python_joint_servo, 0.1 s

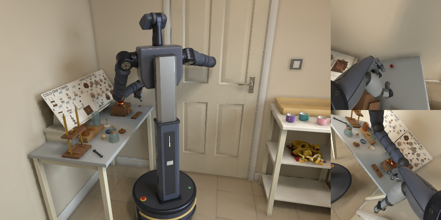R joints 61 60 -71 133 82 -58 -11, 360 -111 1047, 0 0 -100, 18 98 0, 96, tips 15 -12 123, 21 106 124, 4 106 125, -13 107 122, -28 104 102. L joints 28 11 -47 85 1 -71 49, 565 50 844, -1 0 -100, -100 -1 1, 20, tips 16 -21 107, 17 -69 108, 6 -44 74, -10 -41 66, -21 -39 60. Torso joints 805. Base. Camera -1469 415 1541, 89 -27 -36, -30 -95 -3
right.servo_j([1.059, 1.041, -1.239, 2.319, 1.425, -1.020, -0.199])
right.gripper.move(0.096)
right.move_thumb(0.015, -0.012, 0.123)
right.move_index(0.021, 0.106, 0.124)
right.move_middle(0.004, 0.106, 0.125)
right.move_ring(-0.013, 0.107, 0.122)
right.move_little(-0.028, 0.104, 0.102)
left.servo_j([0.485, 0.199, -0.824, 1.479, 0.018, -1.231, 0.849])
left.gripper.move(0.020)
left.move_thumb(0.016, -0.021, 0.107)
left.move_index(0.017, -0.069, 0.108)
left.move_middle(0.006, -0.044, 0.074)
left.move_ring(-0.010, -0.041, 0.066)
left.move_little(-0.021, -0.039, 0.060)
torso.move(0.805)
base.move(0.000, 0.000, 0.000)

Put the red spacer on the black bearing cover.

right.servo_j([1.059, 1.042, -1.239, 2.318, 1.427, -1.018, -0.200])
left.servo_j([0.577, 0.061, -0.788, 1.168, -0.080, -1.151, 0.963])
left.gripper.move(0.014)
left.move_thumb(0.017, -0.026, 0.105)
left.move_index(0.018, -0.064, 0.106)
left.move_middle(0.007, -0.044, 0.073)
left.move_little(-0.021, -0.039, 0.059)
